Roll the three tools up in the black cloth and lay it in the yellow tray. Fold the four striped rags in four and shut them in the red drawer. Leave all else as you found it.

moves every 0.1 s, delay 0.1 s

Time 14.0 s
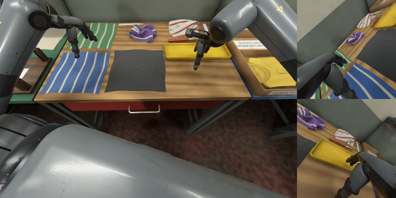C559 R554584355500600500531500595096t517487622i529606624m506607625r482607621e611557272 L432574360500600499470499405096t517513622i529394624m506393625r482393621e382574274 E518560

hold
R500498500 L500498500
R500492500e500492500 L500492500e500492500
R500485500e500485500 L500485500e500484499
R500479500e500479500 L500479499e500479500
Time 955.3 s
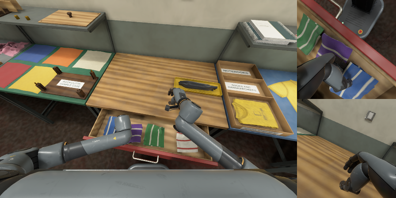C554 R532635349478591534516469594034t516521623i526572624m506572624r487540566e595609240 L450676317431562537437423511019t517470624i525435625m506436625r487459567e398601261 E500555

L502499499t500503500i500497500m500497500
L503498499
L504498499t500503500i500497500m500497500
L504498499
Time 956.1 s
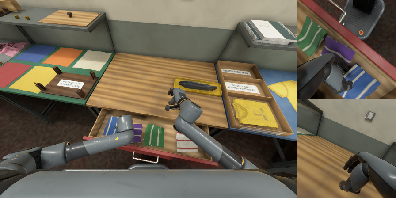C554 R532635349478591534516469594034t516521623i526572624m506572624r487540566e595609240 L453675315431562537437423511030t517476624i526430625m506430625r487459567e399603261 E500555

L509497498
L509496497500500499500
L508495497499500498500
L509494497499500497500
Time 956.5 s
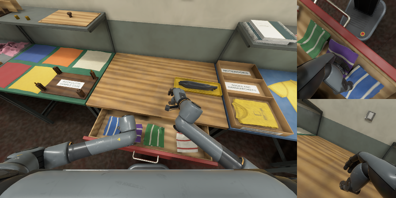C554 R532635349478591534516469594034t516521623i526572624m506572624r487540566e595609240 L457673315432563537436424511031t517477624i526430625m506429625r487459567e401604262 E500555

L508492497500500497500
L507490497500500496500
L506488497499500494500
L505486497498500492500
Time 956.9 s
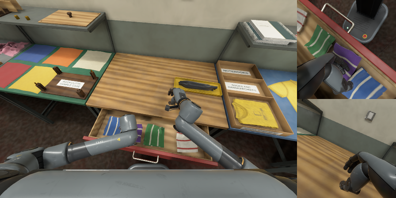C554 R532635349478591534516469594034t516521623i526572624m506572624r487540566e595609240 L461670313435567536432427512031t517477624i526430625m506429625r487459567e401604261 E500555

L504485497498500491500
L503484498498500490500
L501484498498500490500
L500484498498500490500
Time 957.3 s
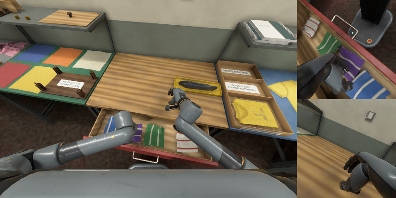C554 R532635349478591534516469594034t516521623i526572624m506572624r487540566e595609240 L463664312445576534423438514031t517477624i526430625m506429625r487459567e396601259 E500555

L499484498498499489500
L498484499499498489500
L498484499499497490500
L498485499499497490500
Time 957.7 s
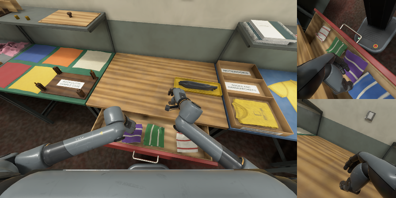C554 R532635349478591534516469594034t516521623i526572624m506572624r487540566e595609240 L463657311457585532414451514031t517477624i526430625m506429625r487459567e390596255 E500555

L498486500499497490500
L497486500500496490500
L497486500500495490500
L497487499500495490500
